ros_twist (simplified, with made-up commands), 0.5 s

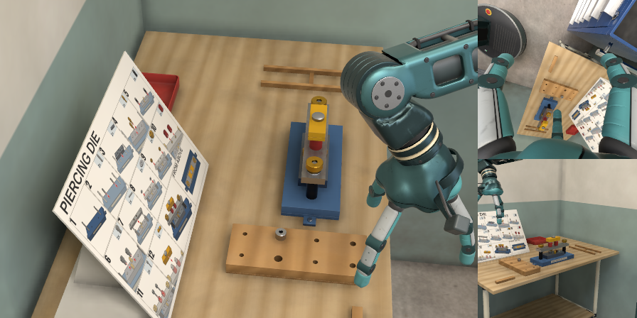R 538 288 1116, 4 2 -100, 100 -3 4, 148, tips 0 -83 153, 72 42 153, -72 42 153. Base. Camera 609 1001 1849, 15 -74 -66, -98 -20 0

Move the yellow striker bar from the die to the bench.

twist: {linear: {x: 0.055, y: -0.001, z: -0.032}, angular: {x: -0.01, y: -0.21, z: -0.31}}
gripper: {position: 0.112}
thumb: {thumb_x: 0.000, thumb_y: 0.027, thumb_z: 0.000}
index: {index_x: -0.033, index_y: -0.018, index_z: 0.001}
middle: {middle_x: 0.033, middle_y: -0.018, middle_z: 0.001}
cmd_vel: {linear: {x: 0.000, y: 0.000}, angular: {z: 0.000}}
